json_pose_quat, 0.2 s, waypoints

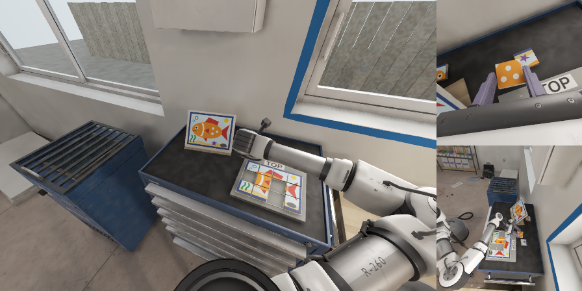R 772 -93 1026, 70 -32 -64, -42 -91 -1, 49. Base. Camera 253 11 1468, 74 9 -66, 13 -99 0
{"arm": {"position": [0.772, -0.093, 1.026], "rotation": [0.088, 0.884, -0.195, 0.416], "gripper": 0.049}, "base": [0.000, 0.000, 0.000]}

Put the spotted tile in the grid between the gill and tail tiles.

{"arm": {"position": [0.753, -0.100, 1.026], "rotation": [0.127, 0.864, -0.274, 0.404], "gripper": 0.039}}
